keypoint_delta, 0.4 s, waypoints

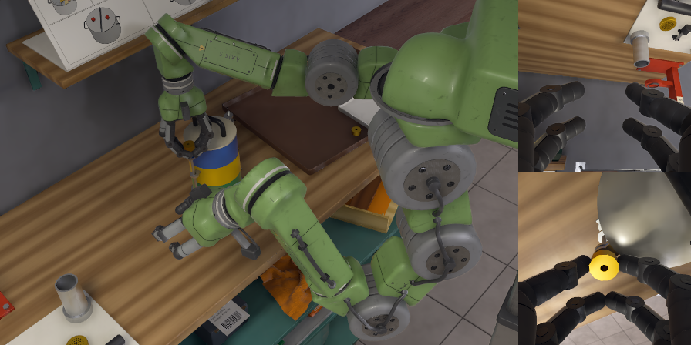R -195 808 983, 2 100 -7, 96 0 29, 20, tips 18 -18 146, 18 18 146, -18 7 143, -18 -7 143. L -176 721 676, -63 67 41, -54 0 -84, 35, tips 18 26 147, 18 -26 146, -18 -26 146, -18 26 146. Base. Camera 997, -4 67 74, 100 6 0

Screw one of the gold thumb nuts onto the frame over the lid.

R493500500504500531467500479t500508498i500486495m500498499r500502499 L500500500498500496502500504t500501500i500500501m500500501r500500501 B500500500
